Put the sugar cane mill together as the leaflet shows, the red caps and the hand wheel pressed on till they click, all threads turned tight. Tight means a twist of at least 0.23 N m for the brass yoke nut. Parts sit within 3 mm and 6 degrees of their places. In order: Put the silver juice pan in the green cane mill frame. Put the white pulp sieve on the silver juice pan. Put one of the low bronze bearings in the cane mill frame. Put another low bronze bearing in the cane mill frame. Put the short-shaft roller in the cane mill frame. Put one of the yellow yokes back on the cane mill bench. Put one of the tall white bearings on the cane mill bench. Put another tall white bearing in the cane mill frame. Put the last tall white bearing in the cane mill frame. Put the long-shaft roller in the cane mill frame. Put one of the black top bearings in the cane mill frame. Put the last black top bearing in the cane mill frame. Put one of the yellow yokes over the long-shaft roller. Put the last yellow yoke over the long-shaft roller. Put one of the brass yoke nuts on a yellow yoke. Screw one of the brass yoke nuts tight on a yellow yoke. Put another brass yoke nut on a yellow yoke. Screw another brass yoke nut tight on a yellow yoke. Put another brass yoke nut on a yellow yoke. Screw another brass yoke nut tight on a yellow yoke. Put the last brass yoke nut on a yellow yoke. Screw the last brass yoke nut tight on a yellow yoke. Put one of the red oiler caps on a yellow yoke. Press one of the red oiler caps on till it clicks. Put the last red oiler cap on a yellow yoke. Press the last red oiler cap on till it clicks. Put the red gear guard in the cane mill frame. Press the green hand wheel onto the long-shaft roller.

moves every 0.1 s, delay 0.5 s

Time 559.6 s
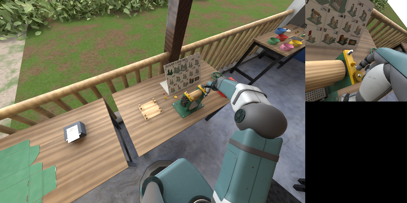C557 R604663375498600495534505594040t515513624i514592624m506543574e572568276 E560557

R506500493i499488500
R505500491i498486500
R502500491500501501500i500486500
R500500491i501485499
R498500492i502486499
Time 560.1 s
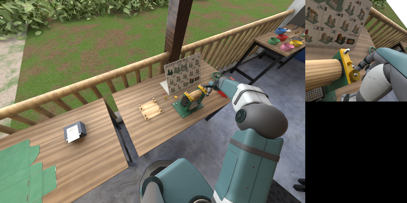C557 R607663375498600495535505593037t515513624i516587625m506543574e573568276 E560557

R495500494i503487499
R492500497i502495500
R492500498i501500500
R491500498499498500500i502501500
Ri502501500
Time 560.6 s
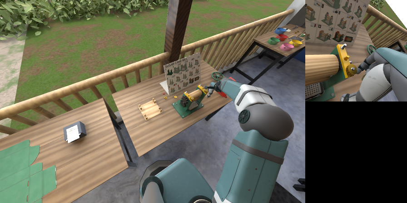C557 R608663372498600496537505593035t515513624i513583625m506543574e574566275 E560557

Ri503500500
R493500502500499500500i503500501
Ri504501501
R493499503t500505500i503494500
R494494505500498499500i502494500
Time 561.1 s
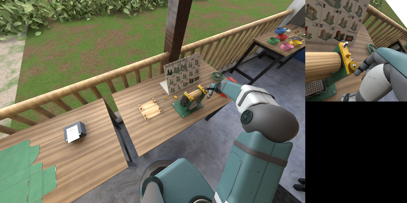C557 R607663370498600495537505593032t515513624i514577625m506543574e573564274 E560557

R495488509500496498500t500505500
R496488517501492495500t500504500
R499495524502489493500t500502500i500499500
R502502524502490493500t501507499i501492499m500501498
R503505518501492494500t500502500i499500500m500501500
R502508509t500506499i500495499
R501512503t499499501i499504501
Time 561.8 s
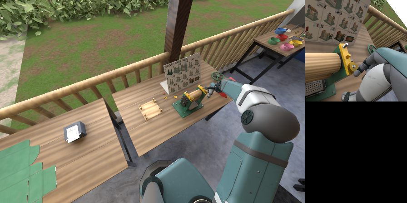C557 R607661371499600495535505593025t515517624i515572625m506543574e573564273 E560557

R500510501m500500501
hold
R498500500i500501500
hold
hold
